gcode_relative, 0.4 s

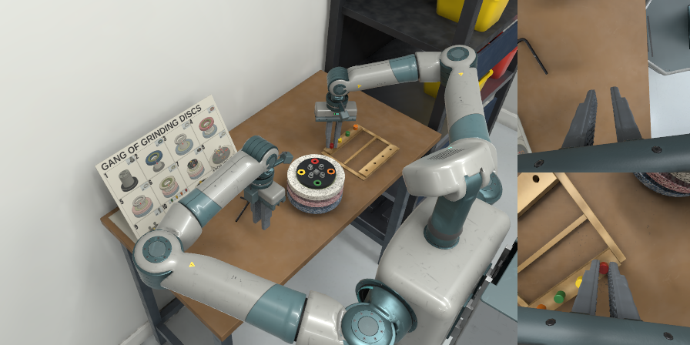R 577 -431 37, 0 0 -100, 76 65 0, 14. L 493 39 147, 0 0 -100, -100 7 0, 22. Base. Camera -75 694 1275, 45 -51 -73, -77 -64 -2

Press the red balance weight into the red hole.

T1 G91 G1 X-4.8 Y17.3 Z50.0 A0.0 B0.0 C0.0 S0.0
